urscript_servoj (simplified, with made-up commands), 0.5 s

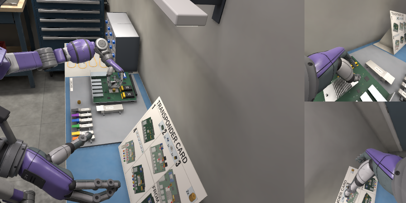R joints 38 75 41 139 -114 95 -42, 421 -356 414, 86 43 -27, 35 -89 -30, 96, tips 15 -12 123, 21 106 124, 4 106 125, -13 107 122. L joints 78 51 -29 47 102 -84 -27, 563 373 80, -22 -56 -80, -93 37 0, 15, tips 15 -26 125, 14 -69 126, 7 -43 74, -10 -40 66. Torso joints 439. Base. Camera 397 -669 815, 28 74 -61, 96 -26 11
right: servoj([0.6701, 1.3071, 0.7134, 2.4228, -1.9977, 1.6604, -0.7386])
right: rq_move(0)
right: set_thumb([0.015, -0.012, 0.123])
right: set_index([0.021, 0.106, 0.124])
right: set_middle([0.004, 0.106, 0.125])
right: set_ring([-0.013, 0.107, 0.122])
left: servoj([1.3670, 0.8825, -0.5114, 0.8274, 1.7824, -1.4626, -0.4650])
left: rq_move(216)
left: set_thumb([0.015, -0.026, 0.125])
left: set_index([0.014, -0.069, 0.126])
left: set_middle([0.007, -0.043, 0.074])
left: set_ring([-0.010, -0.040, 0.066])
set_torso([0.439])
set_base([0.000, 0.000, 0.0000])

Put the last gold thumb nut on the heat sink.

right: servoj([0.6701, 1.3051, 0.7154, 2.4230, -1.9974, 1.6620, -0.7405])
left: servoj([1.3650, 0.8837, -0.5109, 0.8317, 1.7831, -1.4617, -0.4629])
left: rq_move(217)
left: set_thumb([0.015, -0.027, 0.125])
left: set_index([0.014, -0.069, 0.125])
left: set_middle([0.006, -0.044, 0.074])
set_base([-0.015, 0.028, 0.0000])
